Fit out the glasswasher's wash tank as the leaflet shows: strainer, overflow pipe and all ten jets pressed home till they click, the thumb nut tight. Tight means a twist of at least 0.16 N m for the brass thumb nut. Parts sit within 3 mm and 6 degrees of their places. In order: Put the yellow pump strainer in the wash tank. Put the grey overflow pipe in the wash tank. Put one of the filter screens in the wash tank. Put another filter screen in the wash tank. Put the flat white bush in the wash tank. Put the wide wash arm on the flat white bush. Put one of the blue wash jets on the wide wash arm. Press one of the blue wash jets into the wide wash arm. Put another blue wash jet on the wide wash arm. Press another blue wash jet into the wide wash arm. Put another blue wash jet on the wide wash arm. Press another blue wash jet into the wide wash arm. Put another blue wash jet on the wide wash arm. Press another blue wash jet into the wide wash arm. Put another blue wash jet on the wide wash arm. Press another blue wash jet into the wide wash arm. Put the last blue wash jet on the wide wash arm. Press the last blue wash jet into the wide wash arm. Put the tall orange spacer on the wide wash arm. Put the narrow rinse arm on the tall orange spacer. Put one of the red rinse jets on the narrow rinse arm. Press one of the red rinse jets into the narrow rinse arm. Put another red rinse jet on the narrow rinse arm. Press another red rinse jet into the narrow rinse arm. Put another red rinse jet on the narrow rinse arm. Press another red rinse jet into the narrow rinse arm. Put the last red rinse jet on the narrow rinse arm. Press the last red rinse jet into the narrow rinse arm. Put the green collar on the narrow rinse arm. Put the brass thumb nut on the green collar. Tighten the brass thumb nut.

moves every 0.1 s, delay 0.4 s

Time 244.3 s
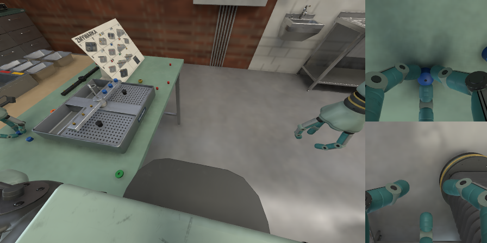C551 R615594310500600500435500424048t500468647i528516647m472516647e645541246 L316616329500600500594500533015t500514646i513492646m487492646e364557278

L520469501500491500500
L535462502500485500500
L550459502500478500500
L560458502500474500500e492473469
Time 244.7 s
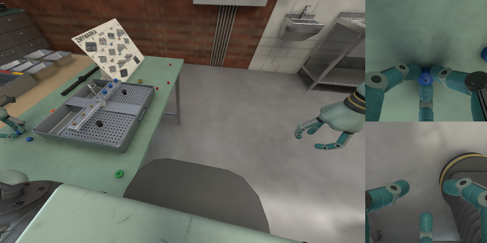C551 R615593310500600500435500424048t500468647i528516647m472516647e646541246 L317613329500600500594500534015t500514646i513492646m487492646e364556277

L567460503500471500500e495479476
L570463504500469500500
L573470504500468499500
L575475504500467499500
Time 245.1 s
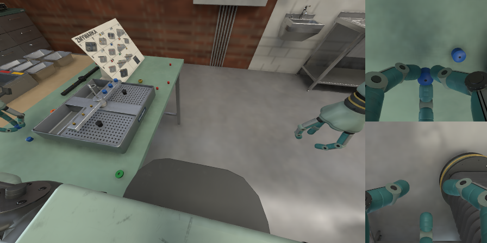C551 R615593310500600500435500424048t500468647i528516647m472516647e646541246 L328603330499600499586501550014t500514646i513492646m487492646e362548269

L576479504501466499500
L577481505501465500500
L577482506500465500500
L577483506500465500500
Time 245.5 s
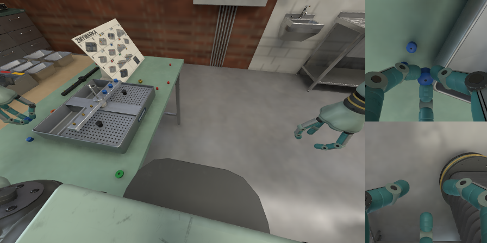C551 R615594310500600500435500424048t500468647i528516647m472516647e645541246 L349594332499600499566501575014t500514646i513492646m487492646e361544264

L575483506500466499500
L571484505500468499500
L562485504500472499500
Re500500500 L553488503500476499500e512513535
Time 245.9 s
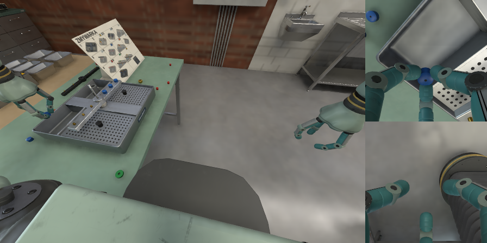C551 R615594310500600500435500424048t500468647i528516647m472516647e645541246 L375588335499600499531501595014t500514646i513492646m487492646e361547268

L540490502500482500500e509506528
L529493501500487500500e507501520
L517495500500492500500
hold
